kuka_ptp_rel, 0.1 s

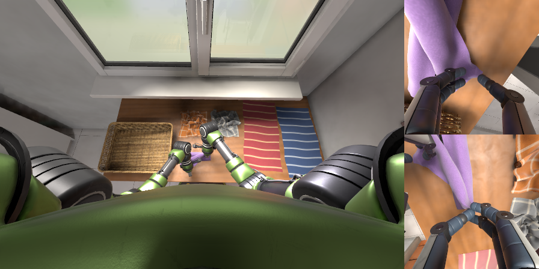R joints -32 -2 84 20 -111 36, 334 -32 99, 9 -1 -100, 100 -4 9, 0, tips 0 -3 144, 12 6 146, -12 0 145. L joints -27 -13 80 27 -100 40, 238 86 29, -2 0 -100, -96 -27 2, 21, tips 0 19 146, 12 -18 147, -12 -18 147. Torso joints 798. Base. Head 0 69. Camera 88 0 1027, 36 0 -93, 0 -100 0

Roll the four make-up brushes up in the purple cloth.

R: PTP_REL {A1 -0.14, A2 -0.12, A3 0.02, A4 0.06, A5 0.13, A6 0.11}
R: GRIP(0.1)
L: PTP_REL {A1 -0.06, A2 0.38, A3 -0.90, A4 -0.23, A5 0.31, A6 -0.63}
